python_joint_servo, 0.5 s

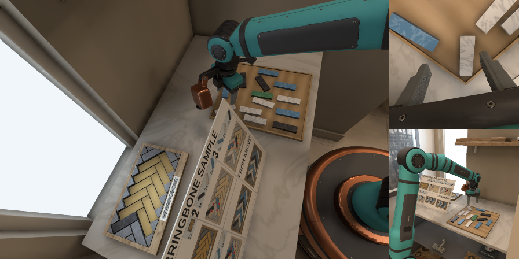R joints 22 10 105 0 65 -67, 680 -244 76, 0 0 -100, -71 71 0, 71. Base. Camera 623 198 649, 22 -43 -88, -97 -21 -14
arm.servo_j([0.377, 0.168, 1.829, 0.005, 1.141, -1.163])
arm.gripper.move(0.071)
base.move(0.000, 0.000, 0.000)

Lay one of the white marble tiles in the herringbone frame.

arm.servo_j([0.541, 0.006, 2.017, 0.003, 1.115, -1.675])
arm.gripper.move(0.084)
